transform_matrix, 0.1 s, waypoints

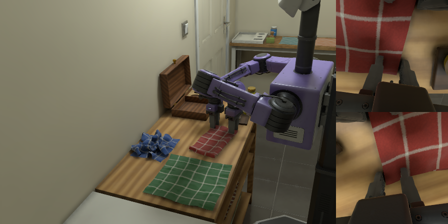R 458 -78 813, -1 3 -100, 7 100 3, 30. L 352 -71 813, 1 2 -100, -7 -100 -2, 31. Base. Camera -167 1277 1642, 50 -74 -45, -85 -53 -7
right matrix: -0.998 0.069 -0.009 0.458 0.069 0.997 0.032 -0.078 0.011 0.031 -0.999 0.813; gripper: 0.030
left matrix: 0.997 -0.072 0.015 0.352 -0.072 -0.997 0.024 -0.071 0.013 -0.025 -1.000 0.813; gripper: 0.031
base: 0.000 0.000 0.000

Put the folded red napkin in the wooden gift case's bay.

right matrix: -0.998 0.069 -0.009 0.458 0.069 0.997 0.033 -0.078 0.011 0.032 -0.999 0.807
left matrix: 0.998 -0.068 0.015 0.352 -0.069 -0.997 0.024 -0.070 0.013 -0.025 -1.000 0.807
